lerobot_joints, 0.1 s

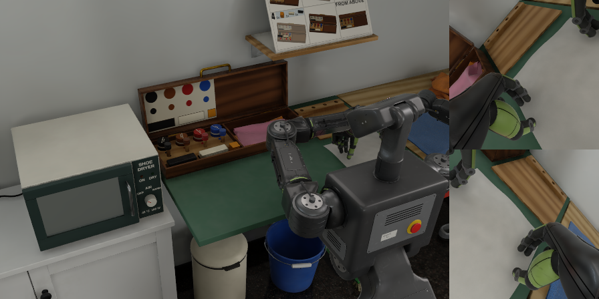R joints 98 89 -88 116 -95 67 -164, 416 -391 32, -7 -2 -100, 97 21 -8, 29, tips 15 25 124, 23 69 126, 6 68 126, -10 40 66, -21 39 59. L joints 97 -12 -88 85 64 -89 85, 414 -193 31, -7 2 -100, -98 21 8, 29, tips 15 -25 124, 24 -68 125, 6 -69 125, -10 -40 66, -22 -39 59. Torso joints 278. Base. Camera -753 804 1056, 76 -33 -57, -40 -92 0
{"right_j1.pos": 98.2, "right_j2.pos": 89.0, "right_j3.pos": -88.4, "right_j4.pos": 116.1, "right_j5.pos": -94.7, "right_j6.pos": 67.3, "right_j7.pos": -163.8, "right_grip.pos": 30, "right_thumb_x.pos": 14.7, "right_thumb_y.pos": 24.6, "right_thumb_z.pos": 124.2, "right_index_x.pos": 23.4, "right_index_y.pos": 68.5, "right_index_z.pos": 125.5, "right_middle_x.pos": 5.9, "right_middle_y.pos": 68.4, "right_middle_z.pos": 125.6, "right_ring_x.pos": -9.8, "right_ring_y.pos": 40.0, "right_ring_z.pos": 66.0, "right_little_x.pos": -21.1, "right_little_y.pos": 39.1, "right_little_z.pos": 59.4, "left_j1.pos": 97.2, "left_j2.pos": -11.8, "left_j3.pos": -87.8, "left_j4.pos": 84.9, "left_j5.pos": 64.2, "left_j6.pos": -88.6, "left_j7.pos": 85.0, "left_grip.pos": 30, "left_thumb_x.pos": 15.1, "left_thumb_y.pos": -25.0, "left_thumb_z.pos": 124.2, "left_index_x.pos": 23.9, "left_index_y.pos": -68.4, "left_index_z.pos": 125.0, "left_middle_x.pos": 6.0, "left_middle_y.pos": -69.3, "left_middle_z.pos": 125.3, "left_ring_x.pos": -9.8, "left_ring_y.pos": -40.4, "left_ring_z.pos": 65.7, "left_little_x.pos": -21.5, "left_little_y.pos": -39.0, "left_little_z.pos": 59.4, "t1.pos": 278.0, "forward.pos": 0.0, "left.pos": 0.0, "turn_left.pos": 0.0}

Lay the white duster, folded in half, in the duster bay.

{"right_j1.pos": 97.1, "right_j2.pos": 90.1, "right_j3.pos": -89.0, "right_j4.pos": 116.5, "right_j5.pos": -95.3, "right_j6.pos": 65.7, "right_j7.pos": -164.4, "right_grip.pos": 30, "right_thumb_x.pos": 14.9, "right_thumb_y.pos": 24.4, "right_thumb_z.pos": 124.3, "right_index_x.pos": 23.4, "right_index_y.pos": 68.6, "right_index_z.pos": 125.5, "right_middle_x.pos": 5.8, "right_middle_y.pos": 68.5, "right_middle_z.pos": 125.6, "right_ring_x.pos": -9.9, "right_ring_y.pos": 39.9, "right_ring_z.pos": 65.9, "right_little_x.pos": -20.9, "right_little_y.pos": 39.0, "right_little_z.pos": 59.4, "left_j1.pos": 96.2, "left_j2.pos": -12.6, "left_j3.pos": -88.5, "left_j4.pos": 84.9, "left_j5.pos": 63.3, "left_j6.pos": -88.3, "left_j7.pos": 85.9, "left_grip.pos": 30, "left_thumb_x.pos": 15.2, "left_thumb_y.pos": -24.8, "left_thumb_z.pos": 124.3, "left_index_x.pos": 23.8, "left_index_y.pos": -68.4, "left_index_z.pos": 124.9, "left_middle_x.pos": 5.9, "left_middle_y.pos": -69.3, "left_middle_z.pos": 124.7, "left_ring_x.pos": -9.8, "left_ring_y.pos": -40.5, "left_ring_z.pos": 65.6, "left_little_x.pos": -21.0, "left_little_y.pos": -38.7, "left_little_z.pos": 58.9, "t1.pos": 278.0, "forward.pos": -0.1, "left.pos": 0.0, "turn_left.pos": 0.0}
